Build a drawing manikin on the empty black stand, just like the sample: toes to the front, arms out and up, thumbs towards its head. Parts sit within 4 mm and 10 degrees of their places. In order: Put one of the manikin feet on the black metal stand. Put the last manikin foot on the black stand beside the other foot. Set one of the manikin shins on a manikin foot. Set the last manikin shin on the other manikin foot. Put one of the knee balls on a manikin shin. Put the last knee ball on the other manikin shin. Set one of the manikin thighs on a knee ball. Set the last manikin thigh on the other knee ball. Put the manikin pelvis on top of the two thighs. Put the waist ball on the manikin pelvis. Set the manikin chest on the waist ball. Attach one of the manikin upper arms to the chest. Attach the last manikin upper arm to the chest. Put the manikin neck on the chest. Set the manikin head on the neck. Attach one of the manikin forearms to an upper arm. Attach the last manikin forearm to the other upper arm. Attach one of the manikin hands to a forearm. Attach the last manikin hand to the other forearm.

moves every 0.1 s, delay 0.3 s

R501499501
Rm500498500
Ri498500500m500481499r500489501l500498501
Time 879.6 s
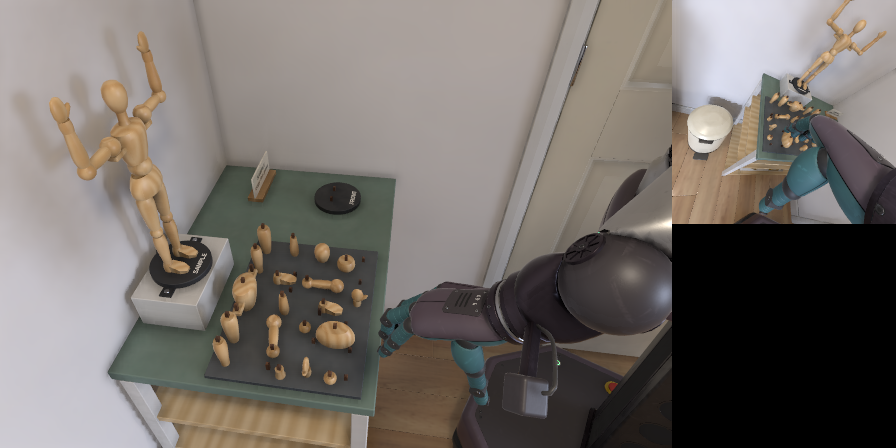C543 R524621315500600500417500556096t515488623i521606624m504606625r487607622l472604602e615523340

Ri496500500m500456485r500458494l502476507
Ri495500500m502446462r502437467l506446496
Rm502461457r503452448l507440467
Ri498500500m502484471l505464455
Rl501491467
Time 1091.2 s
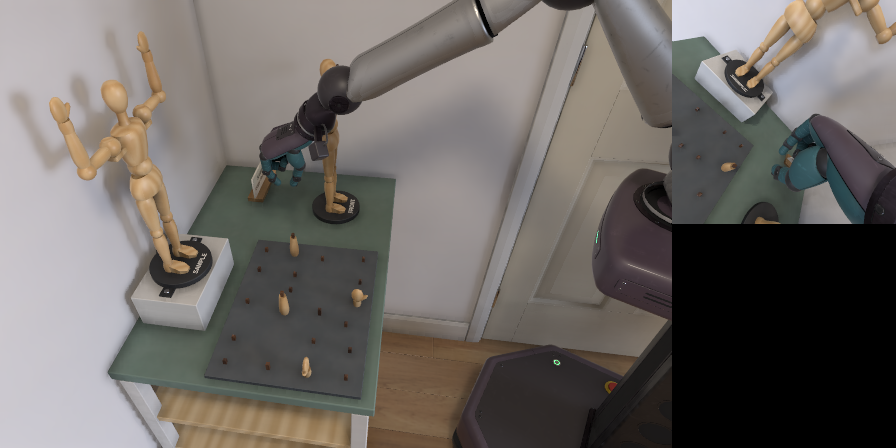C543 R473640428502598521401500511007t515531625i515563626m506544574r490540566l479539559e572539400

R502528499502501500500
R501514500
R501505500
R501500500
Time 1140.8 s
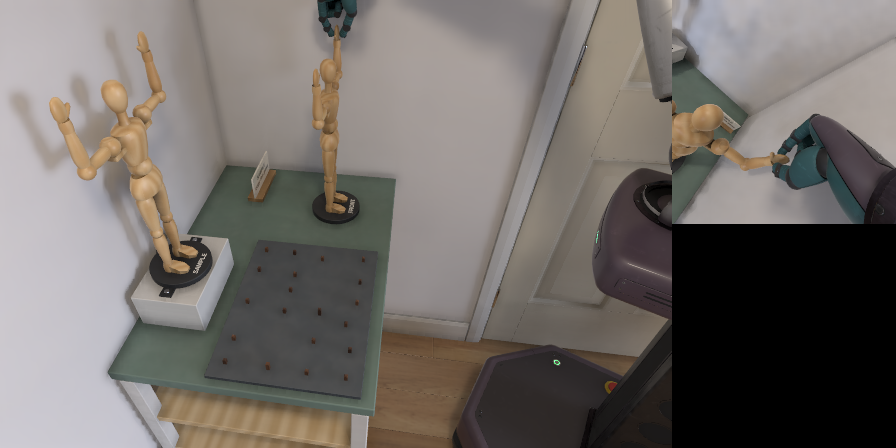C543 R500589496501597526402496519003t515533625i516559626m507544566r490541559l479540554e598530428

Rm499500504
Rr500500502l500500502
Rm500500502r500500502
hold
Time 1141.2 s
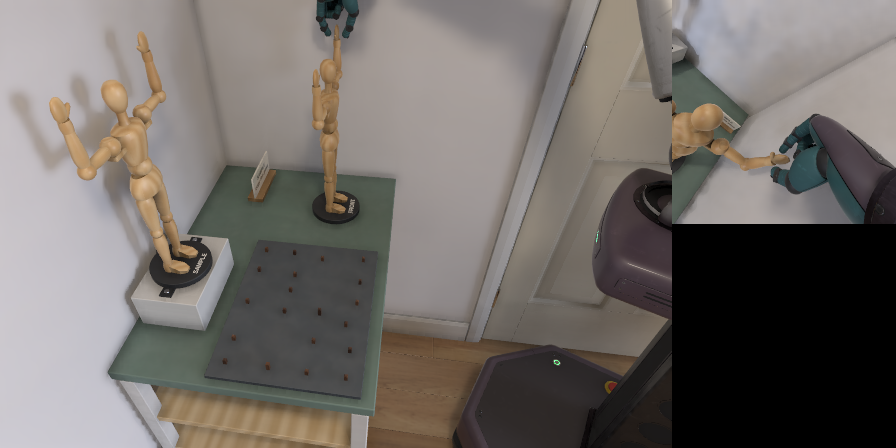C543 R500589496501597526402496519012t515528625i515566626m506543572r490539563l478540557e598530428

Rr500501501l501499501
Rr500501501
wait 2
R502495499
R502489499
R501482500
R501476500
R501469499502500500500
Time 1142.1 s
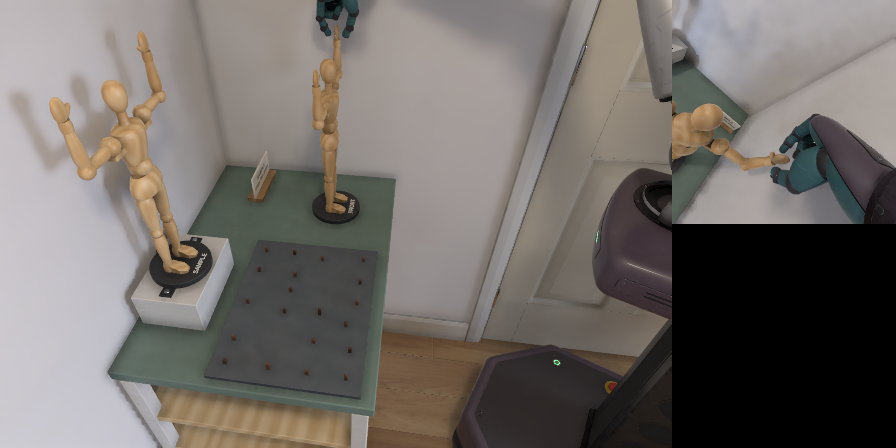C543 R500589496501597526402496519012t515527625i515566626m507543574r490540566l479539559e598530427

R501461496504500499500t500495500i500505500
R500451492507500498500t500494500i500506500
R499445488509500497500
R497441481511500497500
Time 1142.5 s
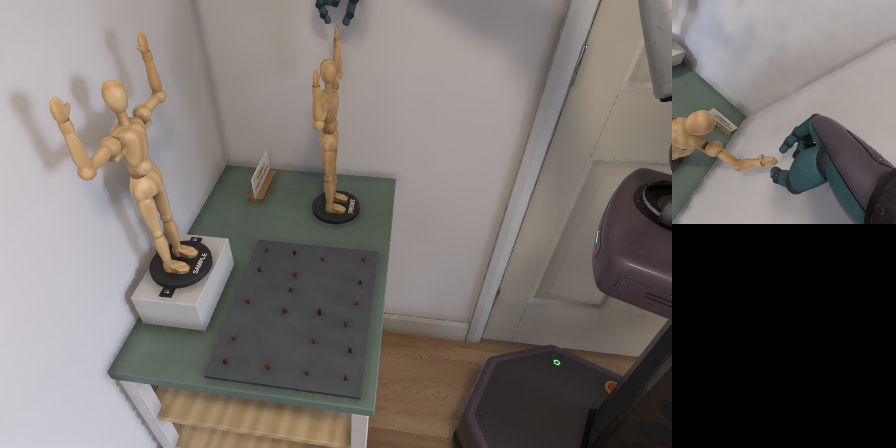C543 R500581496501597526402496519012t515527625i515566626m507543574r490540566l479539559e598529427

R497442475511500498500
R496446469511501498500
R495450463511501497500
R493458455511500497500
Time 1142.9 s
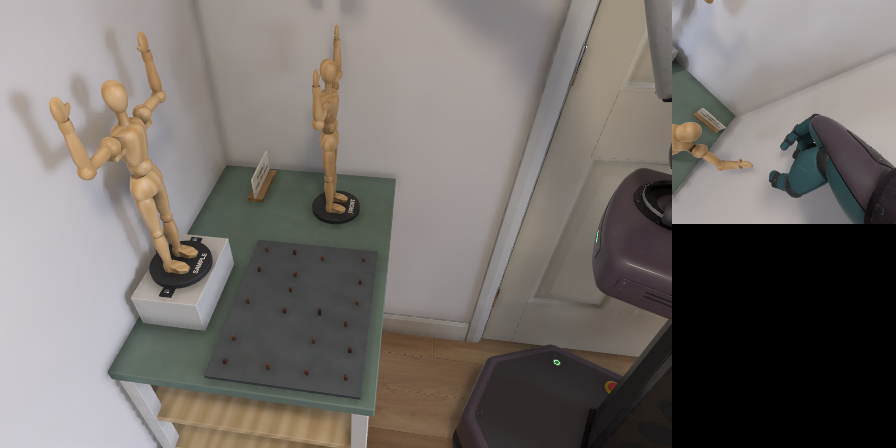C543 R499562492503593536402496519021t515522625i516571626m507543574r490540566l479539559e597526421

R492466449511500497500
R491478444512500497500
R490491441511500497500
R490507441511500497500
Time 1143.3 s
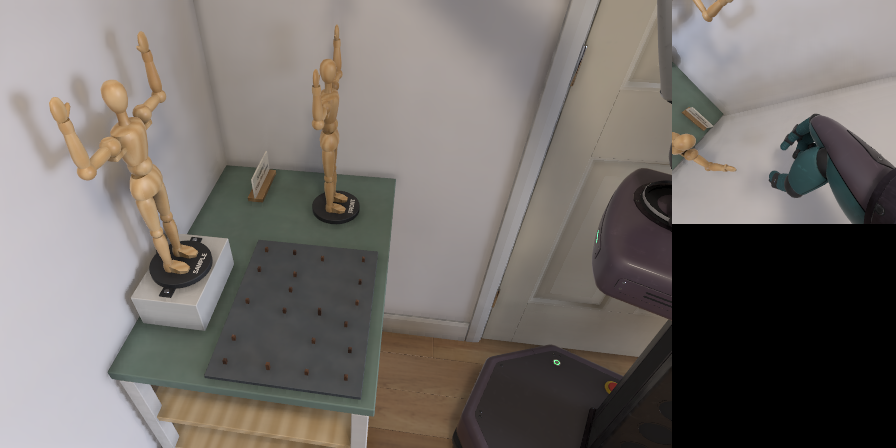C543 R497544480507587548402497519021t515522625i516572626m507543574r490540566l479539559e596523411

R491521444511500498500
R493534450511500498500
R494543456511500497500
R495550463511500497500
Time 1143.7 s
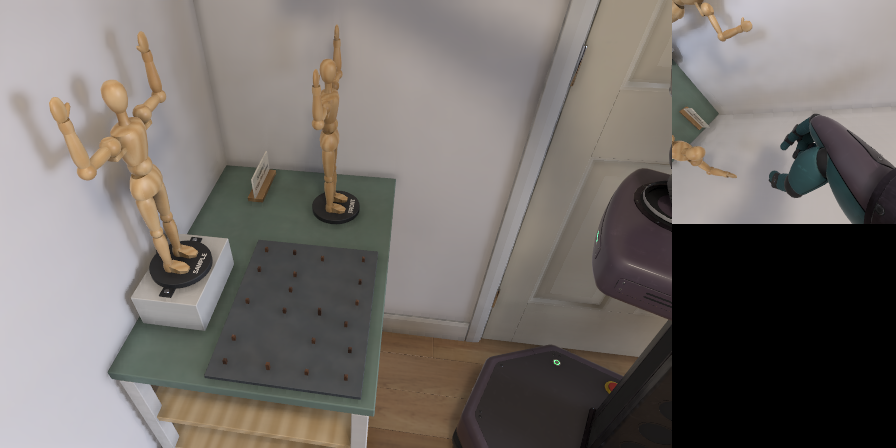C543 R493539460510579560402498518021t515522625i516572626m507543574r490540566l479539559e597518398

R495555469511500497500
R497558475511500498500e490505483
R498560480511500498500
R499561484511500497500
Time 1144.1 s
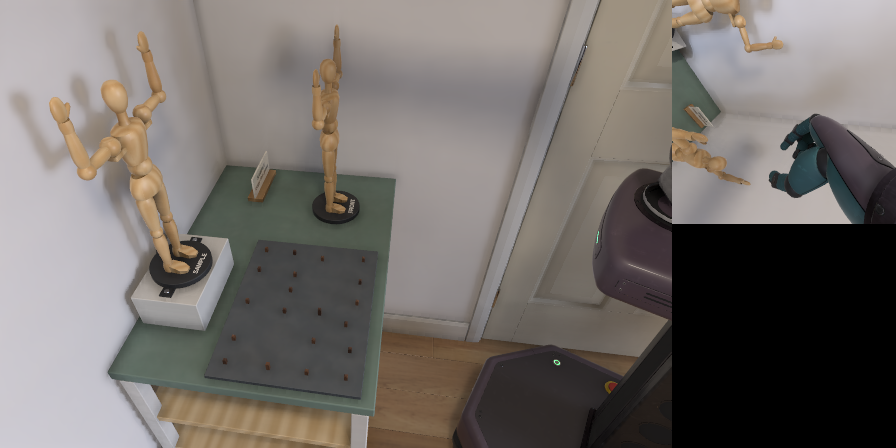C543 R490553443512569571402499518021t515522625i516572626m507543574r490540566l479539559e599516387

R499561486511500497500
R500562489511500497500
R500562492511500498500
R501559495511500498500
